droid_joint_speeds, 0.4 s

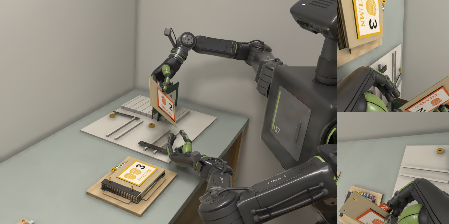R joints 96 107 -88 107 122 -65 54, 361 -414 1064, 8 88 -48, 76 -37 -54, 0, tips 15 40 124, 24 52 125, 6 52 124, -10 43 56, -22 42 51. L joints 64 0 -114 101 -43 -49 -116, 324 -270 956, -1 -92 39, -76 25 59, 18, tips 15 -30 125, 24 -63 126, 7 -63 125, -10 -40 66, -22 -39 59. Torso joints 414. Base. Camera 567 738 1528, -18 -89 -42, -98 17 7

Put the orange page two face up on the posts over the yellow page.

[0.00, 0.02, -0.01, 0.01, 0.04, 0.01, -0.03, 1.00, 0.000, 0.000, 0.000, 0.000, 0.000, 0.000, 0.000, 0.000, 0.000, 0.000, 0.000, 0.000, 0.000, 0.000, 0.000, 0.00, -0.01, 0.00, -0.01, 0.01, 0.00, -0.01, 0.81, 0.000, 0.000, 0.000, 0.000, 0.000, 0.000, 0.000, 0.000, 0.000, 0.000, 0.000, 0.000, 0.000, 0.000, 0.000, 0.000, 0.000, 0.000, 0.000]
